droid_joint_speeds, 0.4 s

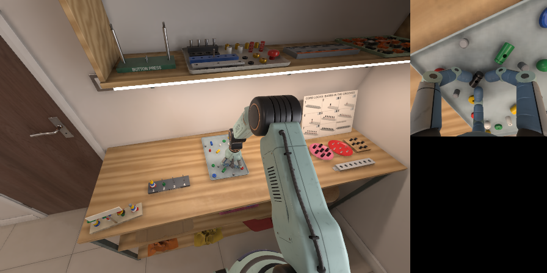R joints 4 54 92 1 31 -44, 539 -42 7, 0 0 -100, 77 63 0, 27, tips 0 -21 132, 18 11 132, -19 11 132. Torso joints 320. Base. Camera 48 197 774, 70 -11 -71, -16 -99 0

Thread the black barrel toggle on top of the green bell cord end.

[0.00, 0.00, 0.00, 0.00, 0.00, 0.00, 0.87, 0.000, 0.000, 0.000, -0.003, -0.002, -0.003, 0.004, -0.003, -0.003, 0.000, 0.000, 0.000, 0.000]
